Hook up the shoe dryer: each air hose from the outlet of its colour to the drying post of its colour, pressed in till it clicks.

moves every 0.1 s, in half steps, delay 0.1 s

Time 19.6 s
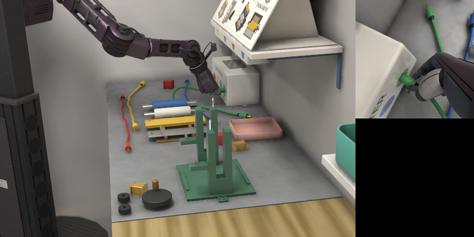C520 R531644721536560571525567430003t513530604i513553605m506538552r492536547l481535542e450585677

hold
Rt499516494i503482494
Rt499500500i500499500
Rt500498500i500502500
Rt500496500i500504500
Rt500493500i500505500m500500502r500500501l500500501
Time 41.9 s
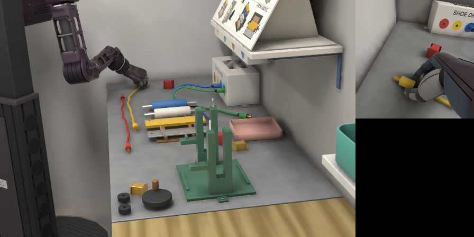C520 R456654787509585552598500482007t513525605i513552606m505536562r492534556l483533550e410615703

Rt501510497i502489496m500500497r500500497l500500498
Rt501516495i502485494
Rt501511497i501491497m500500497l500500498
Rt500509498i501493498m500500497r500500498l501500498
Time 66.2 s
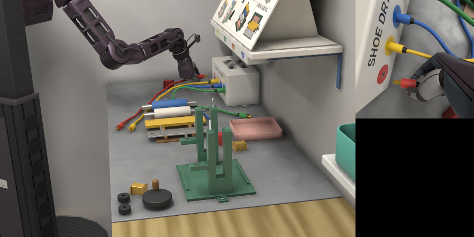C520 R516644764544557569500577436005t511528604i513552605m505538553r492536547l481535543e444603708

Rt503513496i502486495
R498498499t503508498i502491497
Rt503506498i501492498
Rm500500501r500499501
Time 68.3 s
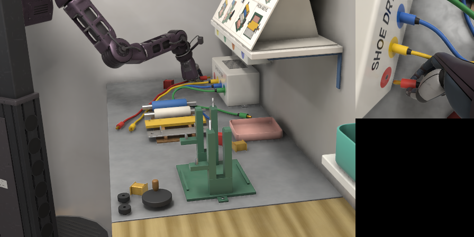C520 R517644764543557570500578437005t511527604i513553606m505538554r492535548l482535544e444603708

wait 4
R506498499498506506500
R511496498498510511500
R514494500498512513500
R513494499498510513500
R512494501
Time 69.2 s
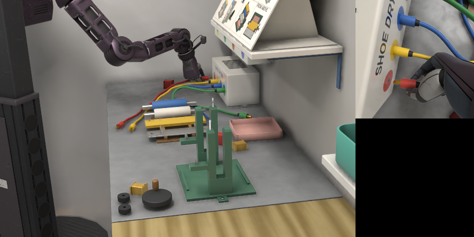C520 R519644763544560567491577436005t511527604i513553606m505538554r492535548l482535544e447601712

R509496501
R508498503
R508498503
R506498502
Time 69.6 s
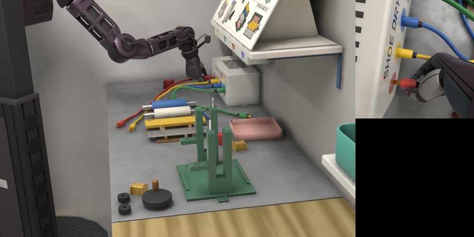C520 R522644764543562566488576436005t511527604i513553606m505538554r492535548l482535544e449600714

hold
hold
hold
R503500502t503511497i502488496
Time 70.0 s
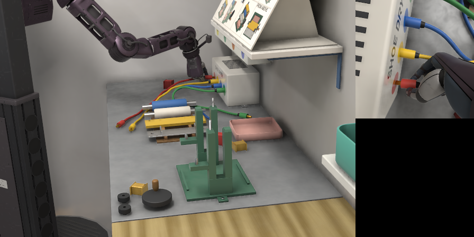C520 R522644764543562566488576436005t511527604i513553606m505538554r492535548l482535544e449599714

R507500505500502500500t504515495i503484494
R510498510499508504500t504517494i503482493l500500499
R515496513498516506500t505520493i504479492m500500499r500501499
R520494514499522509500t506523491i505476489
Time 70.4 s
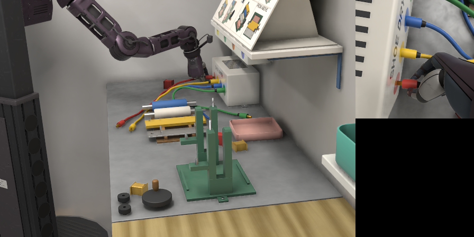C520 R523644765544563563483575437004t509529603i513552605m505538554r492536548l482535543e451598717

R523494513499524509500t507525489i506473487e525474534
R521492512499524509500t508527488i506470485e529470528
R524490511499524509500t509528486i507467482e532466524
R526490511500520507500e529468525
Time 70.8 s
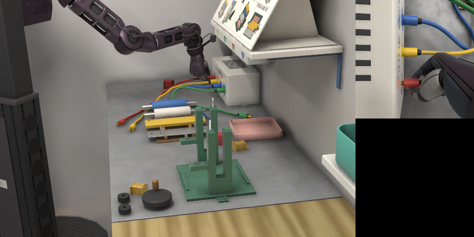C520 R526643766549568555468573439000t505534602i512555606m505538553r492536547l482535543e455594722

R526492511499516504500e523470523
hold
hold
hold
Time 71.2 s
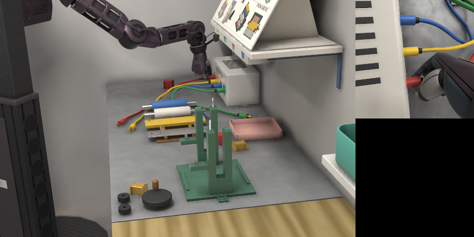C520 R527643766550570551461571441000t504537600i512558606m505538553r492536547l482535543e457591725

R513494506
R511494505501498496500
R504496505502484489500
R496498502504470483500
R490500500504462481500
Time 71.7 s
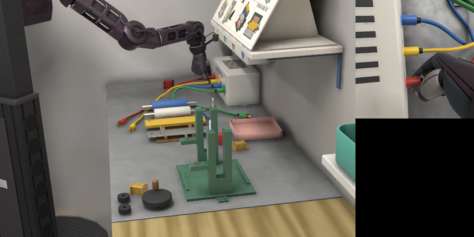C520 R527643766549567556470573439000t505537601i512558606m505538553r492536547l482535543e456593721

R486500500504462481500
R487500501502474487500
R492498502502488494500t506523488i506467485
Rt504526486i506467484
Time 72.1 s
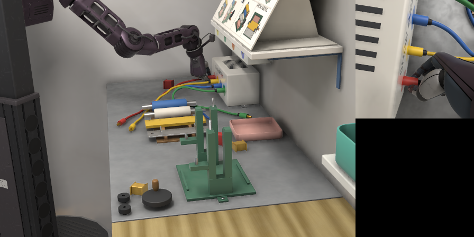C520 R526643766544562565487576436001t510533602i513556606m505538553r492536547l482535543e454596715

Rt504527485i506466483
hold
Rt502515494i503481494
R493498503t501500500i499500500
R493500500t500498500i499502500
R494500498t499496500i499503500
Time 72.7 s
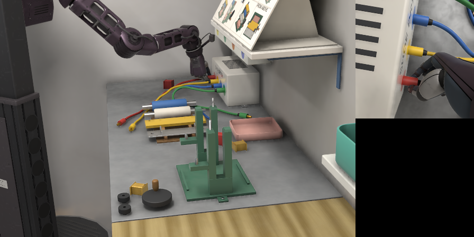C520 R525643766544562565488576436004t510532603i513559606m505538553r492536547l482535543e453596715

R493502495t500491500i500504499m500499502r500500501l500500501
R493500495t501491501i500502499m500500505r500498505l501498502
R495498494499496497500t502493501i500499499m500500505r500499503l500498504
R495492494500492493500i500497500m500500505r500498503l500499503
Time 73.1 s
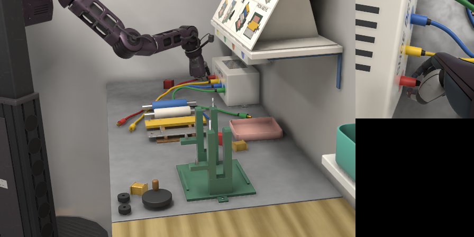C520 R524644766544562565488576436013t511523603i513561605m505537556r492535550l482534544e453596713

R493484493499488487500t502498501m500500504r500498503
R488476489497484483500m500499503l500500501
R485472487496478478500m500500502r500500502l500500501
R481472485497472476500i500497499m500500502l500500501
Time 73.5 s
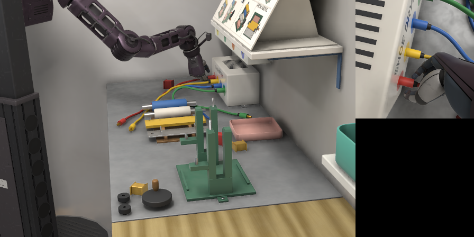C520 R523640764543558569503575434014t513521604i513559606m505536561r492533554l482533547e451598707

R480472486495468475500i500499500r500500501l501500501
R476470489495468475500r500500502l501500502
R475468490495466475500e492488438
R472468491497466476500e493484439
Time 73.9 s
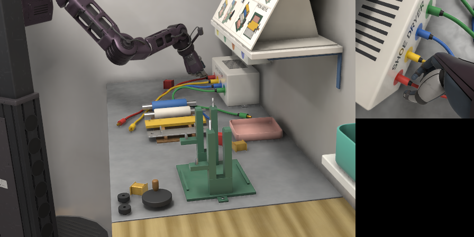C520 R519635761538554575527571435014t513521605i513558606m506537562r492533555l482533549e448597695

R471470492496466478500l500500501e494482442
R468470493494466477500
R466468493494466477500
R466464493495466475500
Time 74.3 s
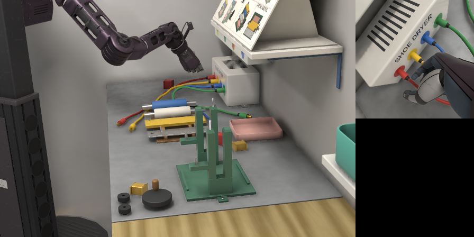C520 R513629760528552581551563442014t513521605i513558606m505537563r492533556l482533550e447594685

R468460493497466476500
R473456493495466475500
R476454496497470476500
R481454499497474476500e503466463
